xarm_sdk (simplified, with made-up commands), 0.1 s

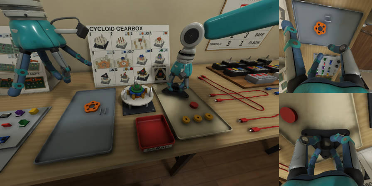R 488 -249 34, 0 1 -100, 97 25 1, 38, tips 0 -25 123, 25 0 123, 0 27 123, -26 0 122. L 427 156 161, 0 0 -100, -61 -79 0, 22, tips 0 18 123, 92 0 112, 0 -18 123, -91 0 113. Base. Head -10 38. Camera 162 -15 286, 77 -14 -62, -18 -98 0
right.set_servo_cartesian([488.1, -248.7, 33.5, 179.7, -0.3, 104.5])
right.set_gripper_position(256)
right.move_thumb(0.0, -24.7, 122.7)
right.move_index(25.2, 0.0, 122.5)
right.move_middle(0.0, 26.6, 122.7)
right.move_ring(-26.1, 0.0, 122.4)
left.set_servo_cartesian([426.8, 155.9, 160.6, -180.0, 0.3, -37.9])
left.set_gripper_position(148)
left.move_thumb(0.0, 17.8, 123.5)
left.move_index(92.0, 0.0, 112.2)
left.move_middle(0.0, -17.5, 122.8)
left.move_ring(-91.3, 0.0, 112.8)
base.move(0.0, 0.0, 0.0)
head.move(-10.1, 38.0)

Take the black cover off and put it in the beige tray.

right.set_servo_cartesian([488.1, -247.5, 25.0, 179.6, -0.3, 104.6])
right.set_gripper_position(157)
right.move_thumb(0.0, -6.8, 114.4)
right.move_index(1.2, 1.0, 110.6)
right.move_middle(-1.0, 0.6, 109.7)
right.move_ring(-1.1, 1.0, 110.4)
left.set_servo_cartesian([426.6, 156.0, 160.5, -180.0, 0.3, -37.9])
left.move_index(95.9, 0.0, 108.3)
left.move_middle(0.0, -16.8, 122.7)
left.move_ring(-95.1, 0.0, 109.2)
